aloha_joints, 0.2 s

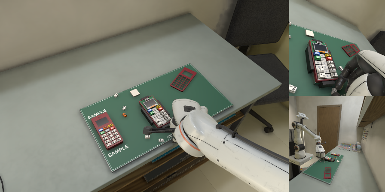R joints -3 -10 130 -58 43 63, 543 -59 9, 6 -5 -100, 78 -62 7, 0, tips 25 51 155, 26 81 157, 9 61 99, -14 57 89, -30 56 80. Torso joints 331. Base. Camera 262 267 688, 53 -35 -77, -50 -86 5
[-0.053, -0.183, 2.265, -1.008, 0.750, 1.095, 0.00, 0.025, 0.051, 0.155, 0.026, 0.081, 0.157, 0.009, 0.061, 0.099, -0.014, 0.057, 0.089, -0.030, 0.056, 0.080, 0.331, 0.000, 0.000, 0.000]

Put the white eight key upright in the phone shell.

[-0.053, -0.183, 2.265, -1.009, 0.750, 1.095, 0.00, 0.025, 0.054, 0.154, 0.026, 0.079, 0.156, 0.009, 0.062, 0.096, -0.014, 0.058, 0.086, -0.030, 0.057, 0.078, 0.331, 0.000, 0.000, 0.000]
